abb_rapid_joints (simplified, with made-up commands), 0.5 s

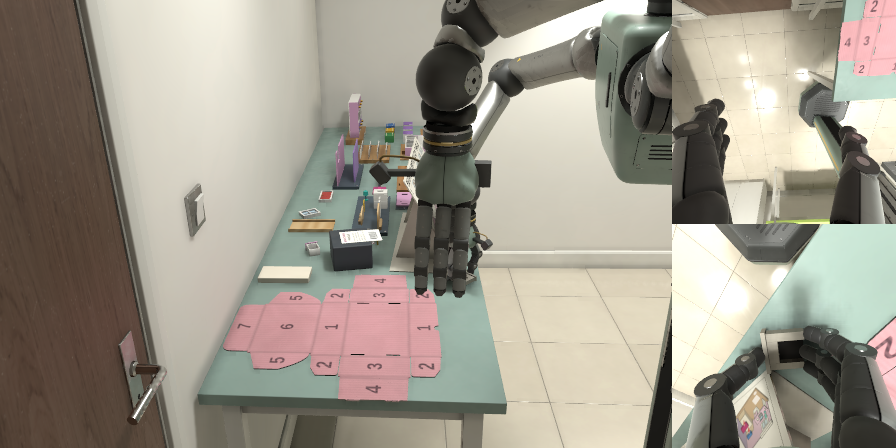R joints 68 48 -113 103 -55 -23 91, 394 -254 24, -1 0 -100, 63 77 -1, 38, tips 0 -30 145, 23 30 147, 0 26 146, -23 30 147. L joints 2 134 -10 119 -60 34 -147, 380 481 440, 0 0 -100, 0 -100 0, 126, tips 0 76 145, 23 -74 147, 0 -74 147, -23 -74 147. Torso joints 885. Base. Camera 320 1231 814, 25 -88 -40, -97 -25 -5
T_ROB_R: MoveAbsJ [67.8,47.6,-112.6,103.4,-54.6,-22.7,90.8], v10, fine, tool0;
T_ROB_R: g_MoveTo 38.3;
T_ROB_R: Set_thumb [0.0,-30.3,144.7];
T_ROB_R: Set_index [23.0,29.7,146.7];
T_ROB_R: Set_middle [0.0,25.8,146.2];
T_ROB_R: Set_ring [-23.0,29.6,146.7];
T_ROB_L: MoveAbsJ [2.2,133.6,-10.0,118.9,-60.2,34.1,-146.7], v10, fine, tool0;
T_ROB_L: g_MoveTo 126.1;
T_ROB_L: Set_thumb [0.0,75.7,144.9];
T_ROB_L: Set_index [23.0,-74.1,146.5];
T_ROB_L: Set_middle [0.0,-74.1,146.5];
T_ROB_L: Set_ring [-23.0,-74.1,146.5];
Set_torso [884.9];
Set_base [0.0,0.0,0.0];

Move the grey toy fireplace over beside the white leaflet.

T_ROB_R: MoveAbsJ [67.1,47.2,-112.7,102.5,-53.7,-23.0,90.2], v20, fine, tool0;
T_ROB_R: g_MoveTo 23.8;
T_ROB_R: Set_thumb [0.0,-22.5,142.8];
T_ROB_R: Set_index [23.0,23.5,145.6];
T_ROB_R: Set_middle [0.0,23.7,146.1];
T_ROB_R: Set_ring [-23.0,23.4,145.6];
T_ROB_L: MoveAbsJ [2.1,133.6,-10.0,118.9,-60.2,34.1,-146.7], v10, fine, tool0;
